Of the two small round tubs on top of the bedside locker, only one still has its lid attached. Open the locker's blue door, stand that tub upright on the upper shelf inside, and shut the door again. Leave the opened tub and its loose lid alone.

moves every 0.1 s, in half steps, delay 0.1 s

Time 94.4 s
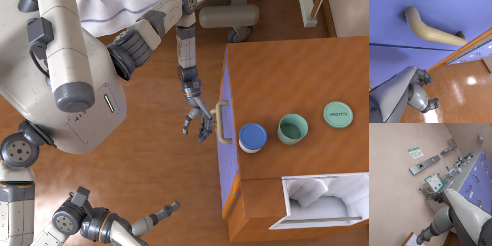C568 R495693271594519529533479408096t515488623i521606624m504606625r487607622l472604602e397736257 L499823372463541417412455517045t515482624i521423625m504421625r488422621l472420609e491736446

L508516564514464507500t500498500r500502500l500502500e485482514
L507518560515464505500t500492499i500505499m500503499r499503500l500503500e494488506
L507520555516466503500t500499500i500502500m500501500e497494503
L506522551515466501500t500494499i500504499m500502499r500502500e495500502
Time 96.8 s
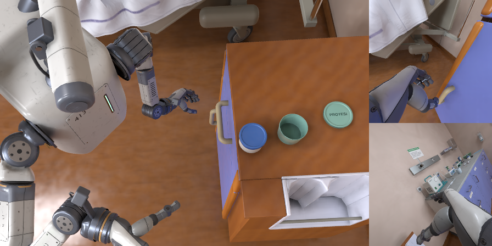C568 R495693271594519529533479408096t515488623i521606624m504606625r487607622l472604602e397736257 L500860416569571490489497401038t515480624i521427625m504426625r488426622l472424609e456770428

L498506499504494499500
hold
hold
hold
R500506500 L500504500
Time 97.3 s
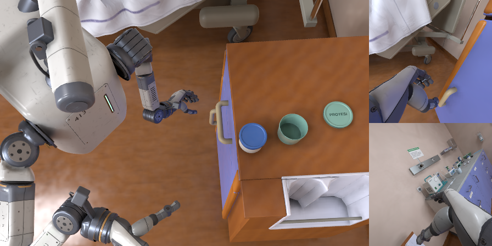C568 R495693271594519529533479408096t515488623i521606624m504606625r487607622l472604602e397736257 L500861416570571495493500400038t515480624i521427625m504426625r488426622l472424609e456772424

R500520500e500518500 L500518500e498518499
R500534500e500536500 L501536498e498536499
R500546500e500544500 L500546500e499544497
R500550500e495548502 L500550500e500546494
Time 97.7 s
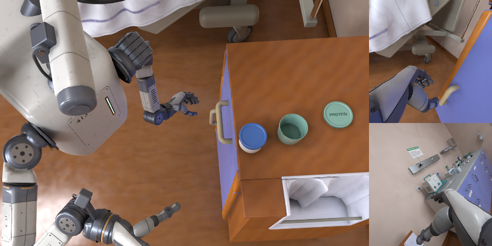C568 R495699271594519529533479408096t515488623i521606624m504606625r487607622l472604602e397740257 L500866416570571495493500400038t515480624i521427625m504426625r488426622l472424609e456776424

R500544500e497544501 L500544500e499544497
R500538500e503540499 L500538500e499540504
R500526500e508530496 L500526500e500532513
hold
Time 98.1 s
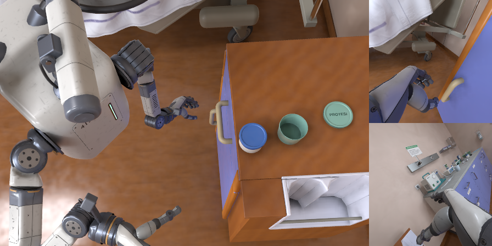C568 R495709271594519529533479408096t515488623i521606624m504606625r487607622l472604602e397751257 L500876416570571495493500400038t515480624i521427625m504426625r488426622l472424609e455787424

hold
hold
hold
hold
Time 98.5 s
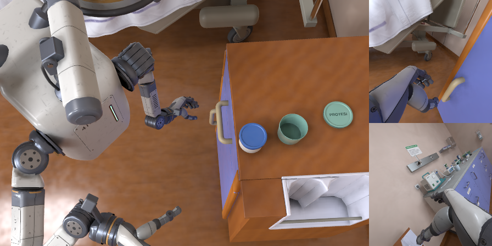C568 R495709271594519529533479408096t515488623i521606624m504606625r487607622l472604602e397751257 L500876416570571495493500400038t515480624i521427625m504426625r488426622l472424609e455787425

L523508500501502498500
L545514498501504496500
L556518498499504496500
L554518497499502496500
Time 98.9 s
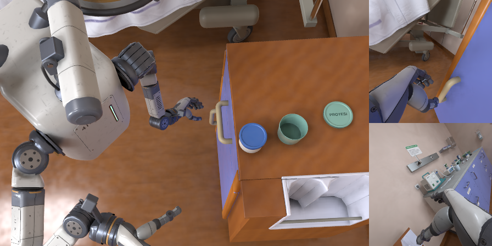C568 R495709271594519529533479408096t515488623i521606624m504606625r487607622l472604602e397751257 L506878415571570494491500400038t515480624i521427625m504426625r488426622l472424609e458789423

L550512496501502496500
L542508495t500496500i500504500m500504500r500505500l500506500
L537508496501500498500
L531506496t500496500i500504500m500504500r500505500l500505500
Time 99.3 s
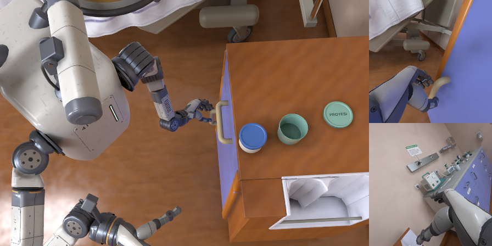C568 R495709271594519529533479408096t515488623i521606624m504606625r487607622l472604602e397751257 L517881415573568493490501401034t515478624i521429625m504429625r488429622l472427609e463791418

L518504498501500498500t500497500i500504500m500504500r500505500l500505500
Lt500497500i500504500m500504500r500505500l500505500
Lt500497500i500504500m500504500r500505500l501505500
Lt500497500i500504500m500504500r500505500l501505500
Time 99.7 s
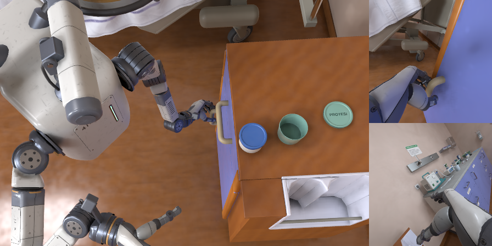C568 R495709271594519529533479408096t515488623i521606624m504606625r487607622l472604602e397751257 L520881414574567493490501401025t515474624i521434625m504434625r488435622l472434609e465792415

Lt500496500i500504500m500504500r500505500l500505500
Lt500496500i500504500m500504500r500505500l500505500
Lt500502500i500504500m500504500r500505500l500505500
Li500504500m500504500r500505500l500505500
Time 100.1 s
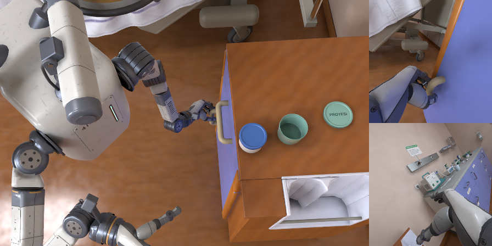C568 R495709271594519529533479408096t515488623i521606624m504606625r487607622l472604602e397751257 L520881414574567493490501401016t515470624i521440625m504439625r488442622l472441609e465792415

Li500504500m500504500r500505500l500505500
L501500498i500504500m500499500r500500499l500505500
Li500505500r500499499
Li500505500
